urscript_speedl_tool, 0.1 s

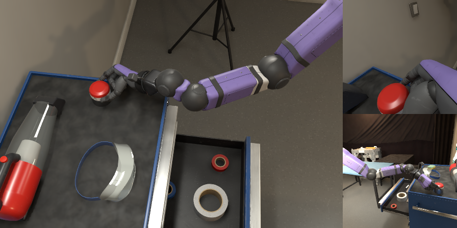R -206 842 617, -79 56 -25, -31 0 95, 31, tips 17 10 123, 16 80 123, 7 32 76, -8 29 69, -17 30 60. Camera 1848, 0 85 53, 100 0 0

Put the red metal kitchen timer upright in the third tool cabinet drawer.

speedl(in_tool([0.000, 0.005, -0.001, 0.55, -0.01, -0.38]), a=5)
rq_move(212)
set_thumb([0.000, 0.000, 0.000])
set_index([0.000, 0.000, 0.000])
set_middle([-0.001, 0.001, -0.013])
set_ring([0.000, 0.002, -0.012])
set_little([-0.001, 0.006, -0.010])
